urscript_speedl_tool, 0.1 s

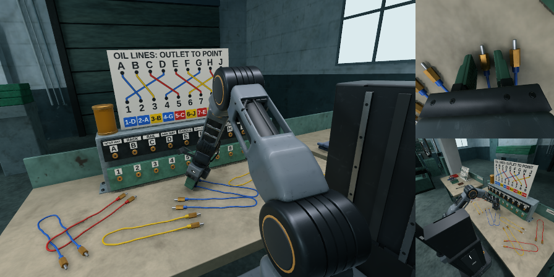R -89 431 768, -40 90 15, 37 1 93, 31. Base. Camera 452, -2 30 95, 100 5 0

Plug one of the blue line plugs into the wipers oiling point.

speedl(in_tool([0.000, 0.000, 0.000, 0.00, 0.00, 0.00]), a=5)
rq_move(255)
set_base([0.000, 0.000, 0.00])
